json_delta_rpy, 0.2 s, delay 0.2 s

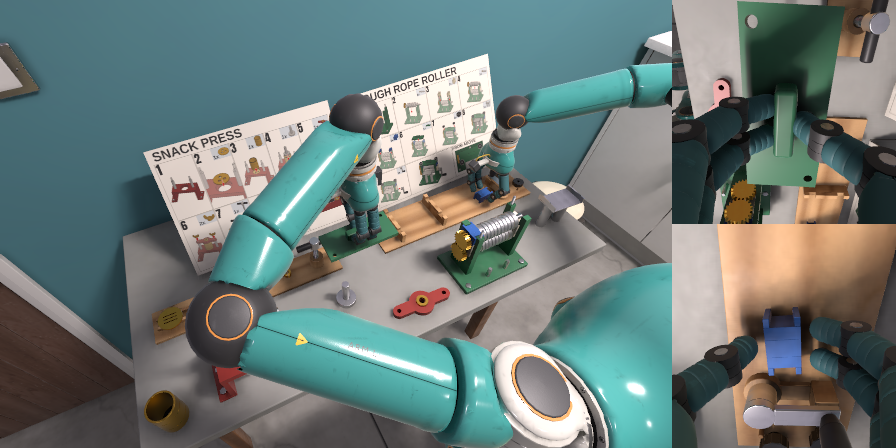R 542 -171 34, 0 1 -100, 100 9 1, 34, tips 0 -26 146, 12 25 147, -12 25 147. L 446 250 205, 2 -2 -100, 100 0 2, 8, tips 0 13 145, 12 -12 146, -12 -12 146. Base. Camera 54 446 726, 61 -24 -75, -41 -91 -5

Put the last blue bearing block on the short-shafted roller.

{"right": {"grip": 0.19, "thumb": {"thumb_x": 0.0, "thumb_y": 3.0, "thumb_z": 0.0}, "index": {"index_x": 0.0, "index_y": -2.5, "index_z": 0.0}, "middle": {"middle_x": 0.0, "middle_y": -2.5, "middle_z": 0.0}}, "left": {"grip": 0.00}}
